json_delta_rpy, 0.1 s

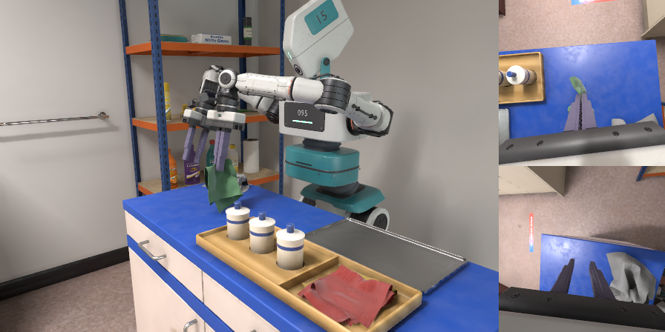R 497 -214 119, 34 -1 -94, -94 2 -34, 37. L 542 37 142, 22 2 -98, 8 -100 0, 2. Base. Camera 1114 934 404, -59 -77 -24, -79 61 -1

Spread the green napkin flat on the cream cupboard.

{"left": {"position": {"x": -1.1, "y": 3.3, "z": 5.1}, "rotation": {"roll": 0.0, "pitch": 0.0, "yaw": 0.4}, "grip": 0.00}}
